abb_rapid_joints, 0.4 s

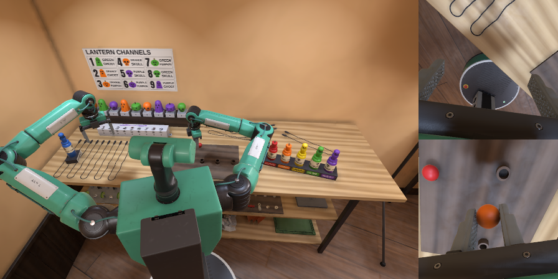R joints 87 40 -78 106 -89 100 -30, 563 -171 138, 0 0 -100, -100 -10 0, 28. L joints 126 52 -106 98 -66 99 -118, 558 310 303, 0 -1 -100, 29 -96 1, 110. Torso joints 552. Base. Camera -415 -48 1010, 74 -15 -65, -22 -97 -2
T_ROB_R: MoveAbsJ [87.2,40.2,-78.0,105.6,-89.4,100.3,-30.4], vmax, fine, tool0;
T_ROB_R: g_MoveTo 28.3;
T_ROB_L: MoveAbsJ [126.4,52.2,-106.2,98.4,-66.4,99.4,-117.8], vmax, fine, tool0;
T_ROB_L: g_MoveTo 110.0;
Set_torso [552.5];
Set_base [0.0,0.0,0.0];

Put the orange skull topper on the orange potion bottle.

T_ROB_R: MoveAbsJ [87.4,56.1,-74.7,112.3,-86.2,103.0,-35.0], vmax, fine, tool0;
T_ROB_R: g_MoveTo 0.0;
T_ROB_L: MoveAbsJ [126.4,52.1,-106.2,98.3,-66.5,99.5,-117.8], vmax, fine, tool0;
Set_base [-0.1,0.0,0.0];
